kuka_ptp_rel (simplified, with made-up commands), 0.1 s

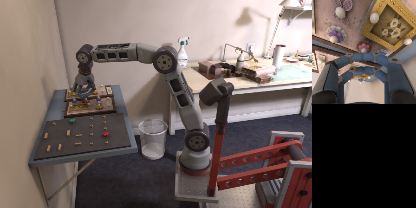R joints 3 18 77 -12 69 -50, 895 -81 869, 26 -21 -94, 64 76 1, 0, tips 19 -6 130, 18 4 130, -18 5 130, -18 -5 130. Torso joints 28. Base. Camera 387 1019 1382, 9 -89 -44, -99 -11 0

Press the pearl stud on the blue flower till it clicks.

; hold
